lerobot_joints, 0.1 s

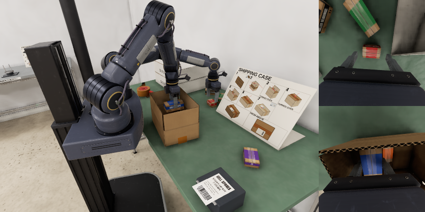R joints -40 62 5 96 -31 40 63, 363 112 124, 0 -1 -100, 12 -99 1, 55. L joints 23 82 48 48 -73 73 30, 648 233 61, -1 0 -100, 15 -99 0, 86. Torso joints 585. Base. Camera 184 -799 621, 9 87 -48, 98 -15 -9
{"right_j1.pos": -39.9, "right_j2.pos": 62.5, "right_j3.pos": 4.9, "right_j4.pos": 96.1, "right_j5.pos": -30.9, "right_j6.pos": 39.9, "right_j7.pos": 62.9, "right_grip.pos": 50, "left_j1.pos": 22.7, "left_j2.pos": 81.6, "left_j3.pos": 47.7, "left_j4.pos": 47.8, "left_j5.pos": -73.0, "left_j6.pos": 73.0, "left_j7.pos": 29.6, "left_grip.pos": 78, "t1.pos": 584.7, "forward.pos": 0.0, "left.pos": 0.0, "turn_left.pos": 0.0}

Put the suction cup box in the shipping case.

{"right_j1.pos": -40.1, "right_j2.pos": 68.9, "right_j3.pos": 2.3, "right_j4.pos": 95.0, "right_j5.pos": -32.4, "right_j6.pos": 33.8, "right_j7.pos": 64.3, "right_grip.pos": 42, "left_j1.pos": 22.7, "left_j2.pos": 83.5, "left_j3.pos": 46.7, "left_j4.pos": 46.7, "left_j5.pos": -73.4, "left_j6.pos": 71.1, "left_j7.pos": 29.2, "left_grip.pos": 78, "t1.pos": 584.9, "forward.pos": 0.1, "left.pos": 0.0, "turn_left.pos": 0.0}
